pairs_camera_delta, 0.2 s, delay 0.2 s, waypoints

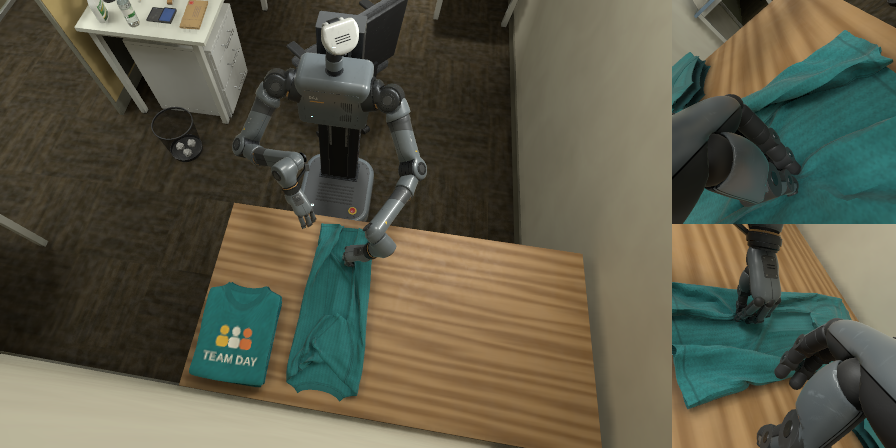R -117 -35 1543, 0 40 92, 51 79 -35, 47, tips 17 15 123, 26 78 124, 6 78 124, -15 79 121. L 71 139 1621, 0 41 91, 100 4 -2, 0, tips 15 -41 124, 24 -54 126, 6 -54 125, -13 -51 122. Base. Camera 1557, 0 -41 -91

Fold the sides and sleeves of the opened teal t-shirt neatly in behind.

R: position x=+0 y=+0 z=+0 grip=-1 thumb thumb_x=+0 thumb_y=+0 thumb_z=+0 index index_x=+0 index_y=+0 index_z=+0 middle middle_x=+0 middle_y=+0 middle_z=+0 ring ring_x=+0 ring_y=+0 ring_z=+0 | L: position x=-2 y=+1 z=+1 rotation rx=-0.1 ry=+0.8 rz=-0.4 grip=+36 thumb thumb_x=+2 thumb_y=+21 thumb_z=-1 index index_x=+2 index_y=-20 index_z=-1 middle middle_x=+0 middle_y=-18 middle_z=+0 ring ring_x=-2 ring_y=-19 ring_z=+0 | base forward=+0 left=+0 turn_left=+0.0
